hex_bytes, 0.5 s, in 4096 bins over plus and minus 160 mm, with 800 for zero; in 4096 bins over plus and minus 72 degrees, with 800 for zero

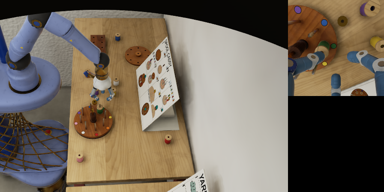R -104 1393 1109, 1 100 -1, 83 0 55, 44, tips 0 -30 146, 26 15 147, -26 15 147. Base. Camera 1512, 6 78 63, 100 -7 0

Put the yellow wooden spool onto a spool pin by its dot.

A7BBEC9367F580879BAE2800800800800800800800800800800800800
